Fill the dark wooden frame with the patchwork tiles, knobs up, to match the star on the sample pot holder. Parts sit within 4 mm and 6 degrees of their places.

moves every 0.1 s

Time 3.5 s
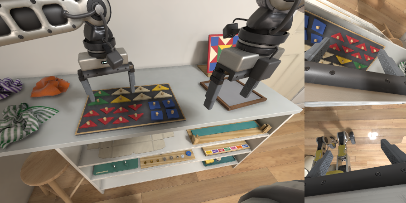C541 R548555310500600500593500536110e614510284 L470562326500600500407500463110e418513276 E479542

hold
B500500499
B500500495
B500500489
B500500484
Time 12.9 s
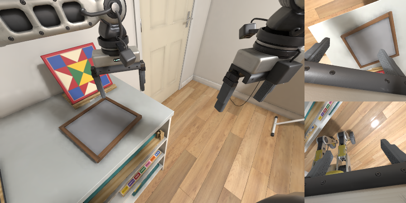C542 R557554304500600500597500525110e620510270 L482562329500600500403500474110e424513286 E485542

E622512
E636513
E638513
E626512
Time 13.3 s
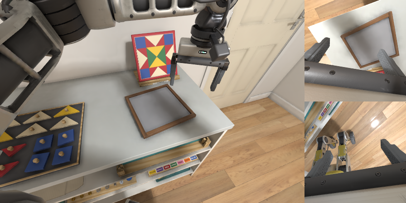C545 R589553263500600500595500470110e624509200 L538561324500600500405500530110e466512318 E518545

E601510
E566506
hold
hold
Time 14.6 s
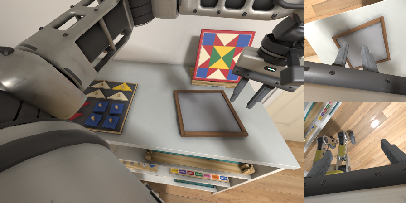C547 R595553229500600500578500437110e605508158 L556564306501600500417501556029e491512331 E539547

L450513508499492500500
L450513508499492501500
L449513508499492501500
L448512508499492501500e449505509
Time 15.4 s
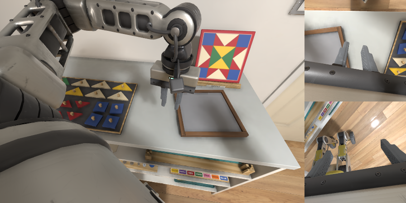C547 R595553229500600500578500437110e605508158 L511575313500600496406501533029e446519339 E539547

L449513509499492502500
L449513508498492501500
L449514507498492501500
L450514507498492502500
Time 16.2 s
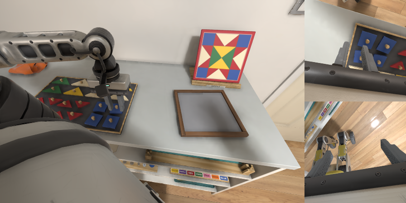C547 R595553229500600500578500437110e605508158 L466588320500600490400500509029e398532310 E539547

L451517508498492501500e471510450
L452518507498493501500e478510453
L456518507498493501500
L461516506499494501500
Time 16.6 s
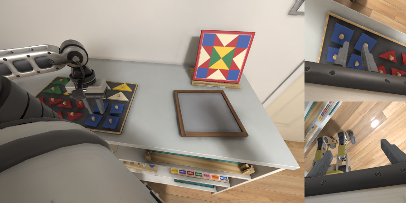C547 R595553229500600500578500437110e605509158 L446597323500599487400500497029e388536290 E539547

L470513504499495500500
L480509503499497500500
L490504502
hold
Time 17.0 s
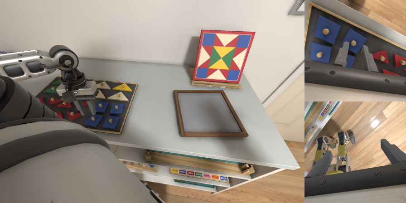C547 R595553229500600500578500437110e605509158 L438600324501599486400500494029e386536282 E539547

hold
hold
L502505500
L503511500
L502514500
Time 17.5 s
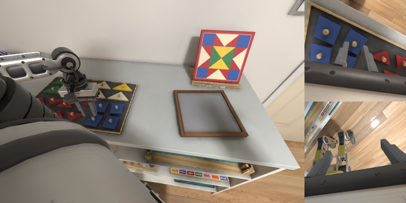C547 R595553229500600500578500437110e605509158 L439601324501599486400500494029e386535284 E539547

L501515500e501504503
L501514500e500504502
L500512500
L499508499
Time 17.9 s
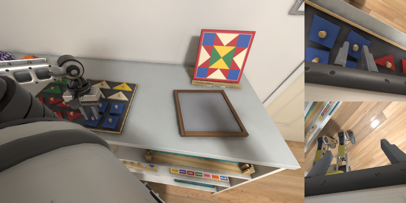C547 R595552229500600500578500437110e605508158 L439607324501599486400500494029e387535285 E539547

L500504500
hold
hold
L500500500500500500471
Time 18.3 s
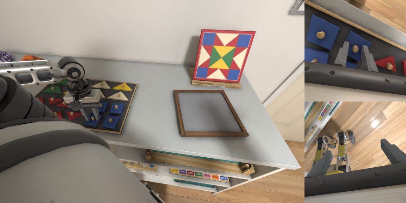C547 R595552229500600500578500437110e605508158 L439609324501599486400500494029e387535286 E539547

hold
hold
hold
hold
hold
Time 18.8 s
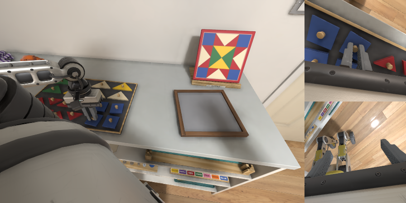C547 R595552229500600500578500437110e605508158 L439609324501599486400500494012e387535286 E539547

L502488500
L508476500500499500500
L528475498500498500500
L549479497500498500500
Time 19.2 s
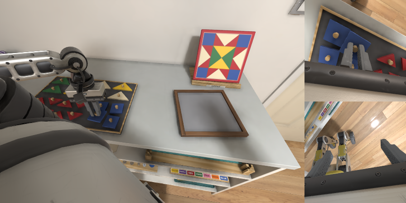C547 R595552229500600500578500437110e605508158 L448600324501599486400500492012e388535289 E539547

L560487497500497500500
L563494497500497500500
L564498496500497499500
L564500496500496499500
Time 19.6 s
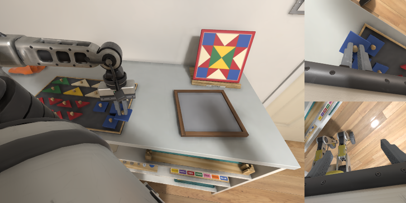C547 R595552229500600500578500437110e605508158 L476597322501599486401499488012e402532315 E539547

Re500500499 L564501497500496499500e558489552
L565501496500497499500
L565500497500497499500
L565500497500496499500
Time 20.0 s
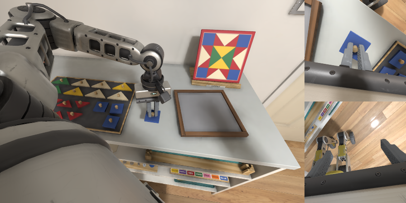C547 R595553229500600500578500437110e605508158 L504597320501599486402499483012e430528335 E539547

L565500497500496499500
L565501497500497499500e564497512
L565501497500497499500e564497505
L565500497500497499500
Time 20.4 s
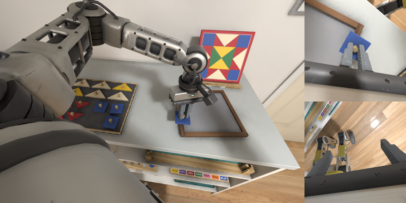C547 R595553229500600500578500437110e605508158 L533598319502599486403499478012e460527341 E539547

L564500498500496499500
L564501498500496499500
L565502498501497499500
L564502498501497499500
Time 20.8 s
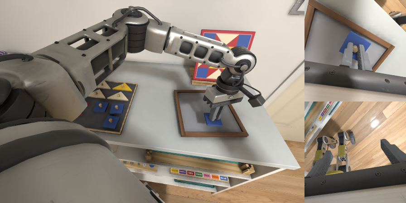C547 R595553229500600500578500437110e605508158 L561598317503599486404499473012e487529336 E539547

L556504498501497499500
L546506499
L531509501500498499500
L518509502
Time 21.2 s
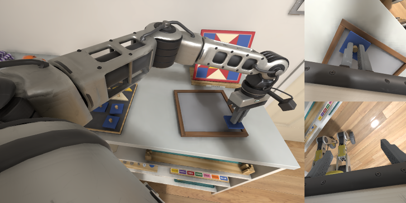C547 R595553229500600500578500437110e605508158 L579601316503599486405499470012e505534325 E539547

L507506503
hold
L500501502
hold
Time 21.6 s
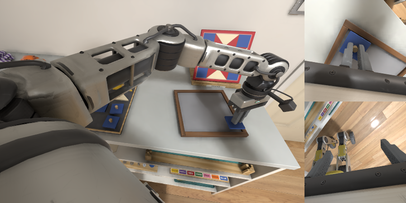C547 R595553229500600500578500437110e605508158 L580602316504599486405500469012e507535323 E539547

hold
L502502502501499500500
L503504503501498500500
L502507502
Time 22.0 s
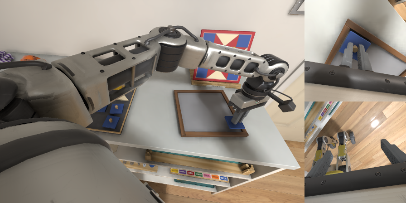C547 R595553229500600500578500437110e605508158 L581603317504599487405500468012e508535323 E539547

L501509501
L500509500
L500509500
L501507499
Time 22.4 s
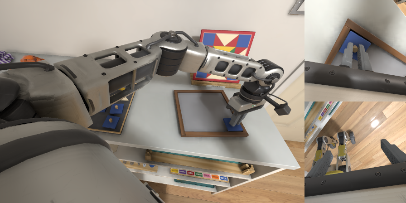C547 R595553229500600500578500437110e605508158 L581607317504599487405500468012e508538322 E539547

L502505498
L502503498
L501502499
hold
L501501500
hold
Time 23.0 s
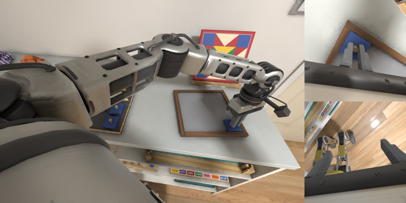C547 R595553229500600500578500437110e605508158 L581608317504599487405499468012e509538321 E539547

hold
L501501500500500499517
hold
hold
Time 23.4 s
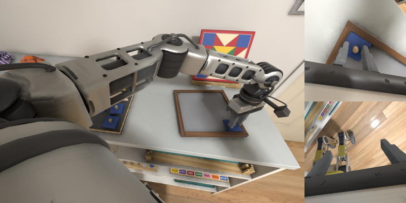C547 R595553229500600500578500437110e605508158 L582608317504599487405500468029e509539321 E539547

hold
L498494500
L494483500
L481478501499499500500
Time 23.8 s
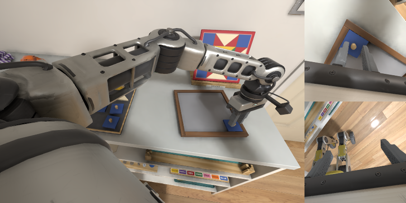C547 R595553229500600500578500437110e605508158 L579603317505599487405500468029e507537323 E539547

L463482502497499500500
L450489503497499499500e450486532
L445494502497499499500
L445497501496499500500
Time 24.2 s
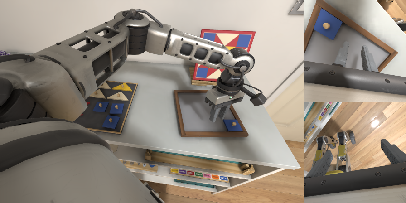C547 R595553229500600500578500437110e605508158 L558599317507598483406501466029e487531335 E539547

L445499502496499500500
L445500502497499499500
L444500502497499499500
L444500502496499500500
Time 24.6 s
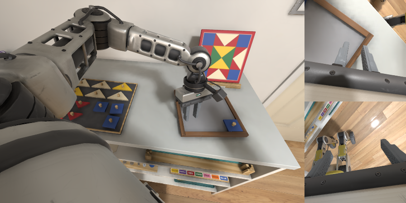C547 R595553229500600500578500437110e605508158 L533598318509597479407501464029e462530341 E539547

L445501502496499500500
L445501502497499500500e443497491
L445500502497499500500
L445500502496499500500
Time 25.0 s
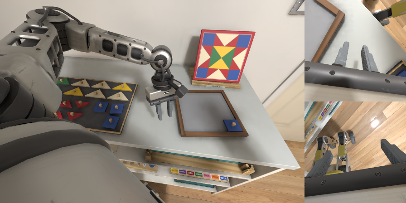C547 R595553229500600500578500437110e605508158 L512598319511596475407501463029e436530338 E539547

L444501502496499500500
L445501502497500499500
L445500502497500499500
L445500502497499500500
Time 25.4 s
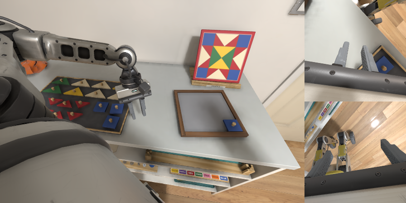C547 R595553229500600500578500437110e605508158 L485598320513594470408501461029e411532324 E539547

L445501502497499500500
L448503502497499500500
L453506502497499500500e473503461
L463508502
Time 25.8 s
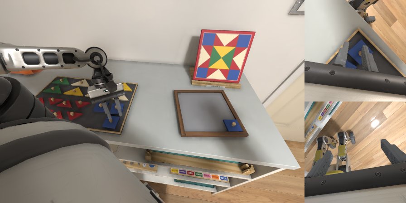C547 R595553229500600500578500437110e605508158 L463600321515593467408500460029e395532305 E539547

L477509502499500500500
L488508501
hold
hold
hold
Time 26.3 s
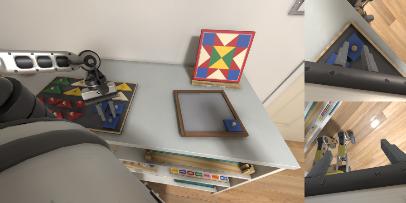C547 R595553229500600500578500437110e605508158 L458603321515593466408500460029e392533301 E539547

L500506500
L500511500
L500512500
L500510500
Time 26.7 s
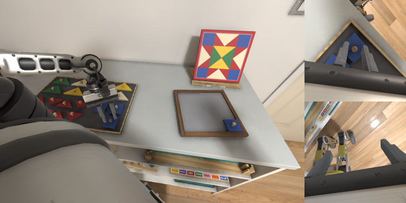C547 R595553229500600500578500437110e605508158 L458606321515593466408500460029e393532302 E539547

L500507500
L500504500
hold
hold
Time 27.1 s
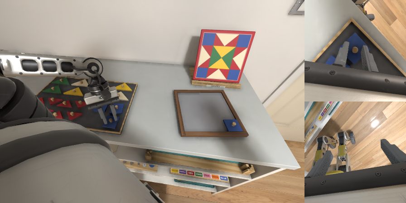C547 R595553229500600500578500437110e605508158 L458608321515593466408500460029e393532303 E539547

L500500500500500500471
hold
hold
hold
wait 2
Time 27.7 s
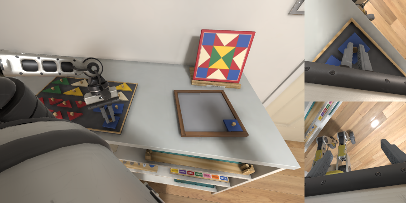C547 R595553229500600500578500437110e605508158 L458608321515593466408500460012e393532303 E539547

L502487500500499500500
L508476502500497500500
L528475508500489500500
L549480514500481500500
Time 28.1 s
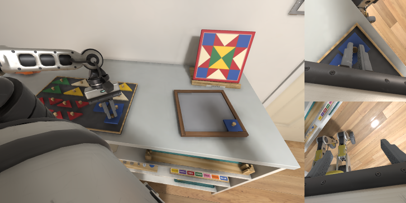C547 R595553229500600500578500437110e605508158 L461602322516593467410500456012e395532305 E539547

L560487518500476500500
L563494519500475499500
L563498520500474499500
L564500520501474499500e541496537
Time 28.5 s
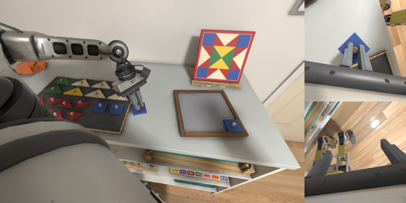C547 R595553229500600500578500437110e605508158 L491597331528593475435499424012e409532322 E539547

L564501520501474499500e545495534
L563500520501474499500e548496529
L562500520500474499500e552496525
L563500521501474499500
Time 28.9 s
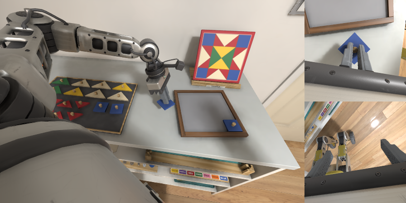C547 R595553229500600500578500437110e605508158 L516597338535593486465499406012e430530336 E539547

L563500521501474500500
L562500521501474500500
L561501521501474499500
L561501521501474499500
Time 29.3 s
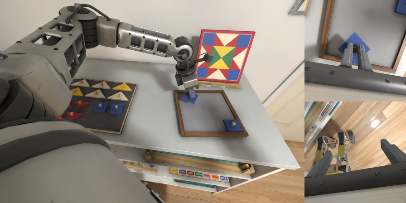C547 R595553229500600500578500437110e605508158 L547597348537593503509499400012e457529341 E539547

L562501521501474500500e565500494
L560502521501475500500e567502488
L552504519501478500500e560505483
L543506515501481500500
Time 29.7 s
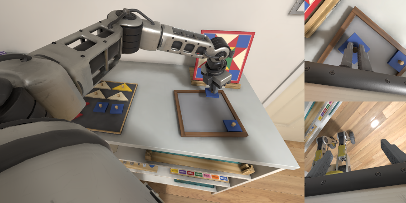C547 R595553229500600500578500437110e605508158 L573598357533593515544499410012e485531336 E539547

L529508511502487499500
L516509507502493499500
L506506505501497500500
hold
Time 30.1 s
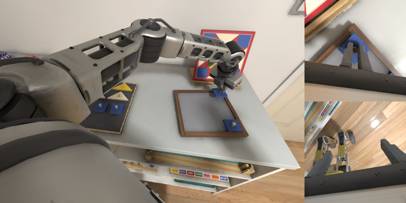C547 R595553229500600500578500437110e605508158 L582601360531593521556500417012e497534331 E539547

hold
hold
hold
L500507501
L501512501
